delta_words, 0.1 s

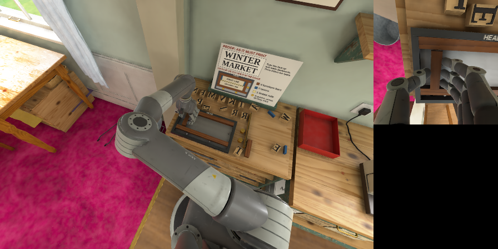R 1 829 526, 5 100 -2, 93 -5 -36, 22, tips 0 -24 175, 30 22 178, 0 22 177, -30 21 178. Base. Camera 878, 0 87 50, 100 0 0

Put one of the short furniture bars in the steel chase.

R right 1 down 8 tipaway 0 close 15t500503499i500497499m500499499r500499500
